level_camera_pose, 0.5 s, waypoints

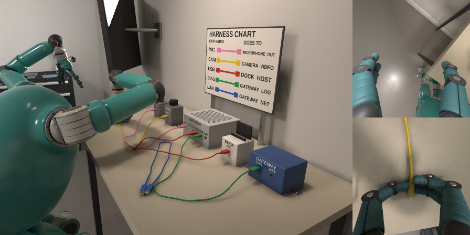R -281 433 1208, 1 100 -1, -98 0 -22, 6, tips 0 -12 128, 12 11 129, -12 12 130. L -578 267 1388, 12 97 23, 89 0 -46, 126, tips 0 75 145, 12 -74 147, -12 -74 147. Base. Camera 432, 0 31 95, 100 0 0
R430608552501600499402500478006t500500500i500500500m500500500 L355567597512597523589500454126t500500500i500500500m500500500 B500500500

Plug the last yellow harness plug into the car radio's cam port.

R430602552501600499402500478000t500504499i500497499m500496499
